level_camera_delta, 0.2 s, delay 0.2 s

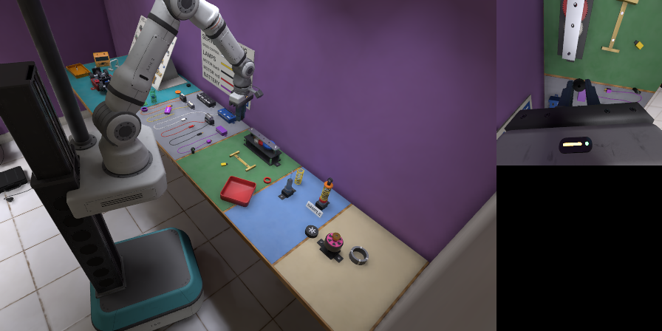R 13 722 1098, 0 100 0, -57 -1 -82, 21. Base. Camera 853, 4 67 74, 100 -7 0

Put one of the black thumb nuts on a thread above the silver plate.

R543509489500496499494 B500500500
